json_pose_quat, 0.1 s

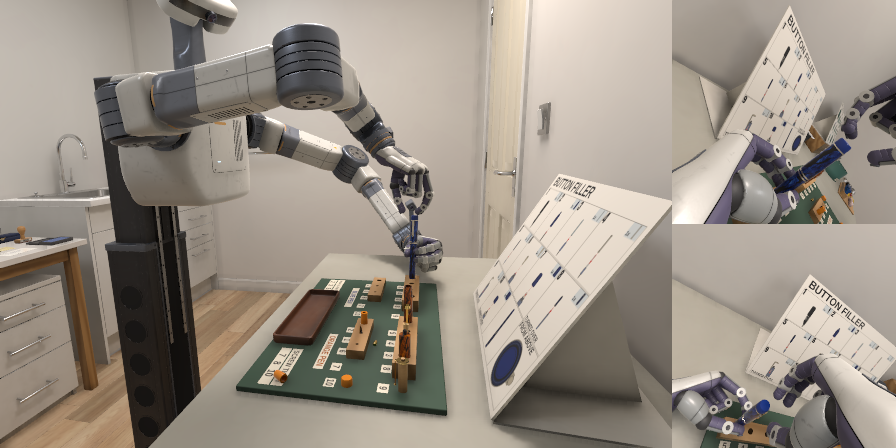R 540 27 994, 2 -3 -100, 96 -29 3, 24, tips 15 27 124, 24 67 125, 6 66 125, -10 41 66, -21 40 59. L 546 36 887, -39 -92 0, -92 39 0, 7, tips 16 -36 124, 24 -58 125, 6 -59 125, -10 -43 56, -22 -41 51. Base. Camera 570 -825 1121, -22 96 -18, 97 22 -3
{"right": {"position": [0.540, 0.027, 0.994], "rotation": [0.017, 0.803, 0.596, -0.001], "gripper": 0.024, "thumb": [0.015, 0.027, 0.124], "index": [0.024, 0.067, 0.125], "middle": [0.006, 0.066, 0.125], "ring": [-0.010, 0.041, 0.066], "little": [-0.021, 0.040, 0.059]}, "left": {"position": [0.546, 0.036, 0.887], "rotation": [0.591, 0.389, -0.590, 0.389], "gripper": 0.007, "thumb": [0.016, -0.036, 0.124], "index": [0.024, -0.058, 0.125], "middle": [0.006, -0.059, 0.125], "ring": [-0.010, -0.043, 0.056], "little": [-0.022, -0.041, 0.051]}, "base": [0.000, 0.000, 0.000]}

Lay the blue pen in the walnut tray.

{"right": {"position": [0.533, -0.013, 1.005], "rotation": [0.017, 0.797, 0.604, -0.001], "middle": [0.006, 0.065, 0.125], "ring": [-0.010, 0.040, 0.066], "little": [-0.021, 0.039, 0.060]}, "left": {"position": [0.546, 0.036, 0.889], "gripper": 0.000, "thumb": [0.019, -0.058, 0.116], "index": [0.022, -0.046, 0.120], "middle": [0.005, -0.049, 0.120], "ring": [-0.011, -0.042, 0.056], "little": [-0.021, -0.041, 0.052]}}
